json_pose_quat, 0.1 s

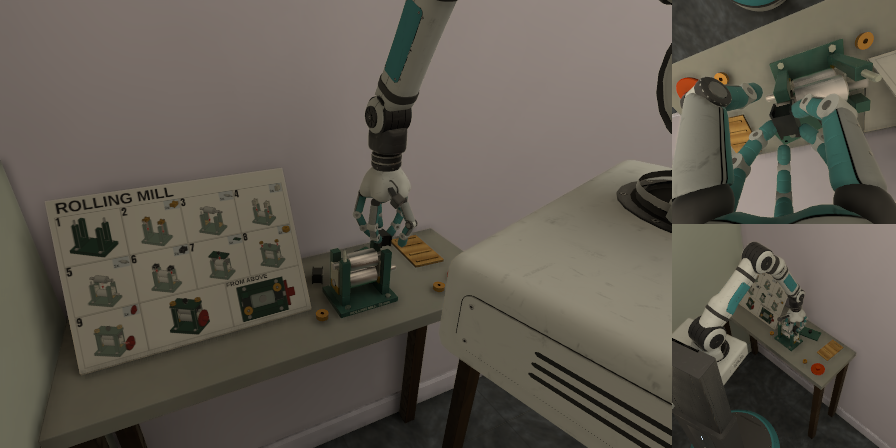R 557 -151 958, 0 -2 -100, 100 5 0, 64, tips 0 -51 146, 25 -8 145, 16 21 146, -25 35 147, -14 -5 149. Base. Camera 45 405 1364, 68 -57 -46, -64 -77 0
{"arm": {"position": [0.557, -0.151, 0.958], "rotation": [0.007, 0.690, 0.724, -0.009], "gripper": 0.064, "thumb": [0.000, -0.051, 0.146], "index": [0.025, -0.008, 0.145], "middle": [0.016, 0.021, 0.146], "ring": [-0.025, 0.035, 0.147], "little": [-0.014, -0.005, 0.149]}, "base": [0.000, 0.000, 0.000]}

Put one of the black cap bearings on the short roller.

{"arm": {"position": [0.558, -0.149, 0.952], "rotation": [0.026, 0.693, 0.720, -0.034], "gripper": 0.049, "index": [0.016, -0.007, 0.141], "middle": [0.010, 0.015, 0.142], "little": [0.002, 0.000, 0.140]}}
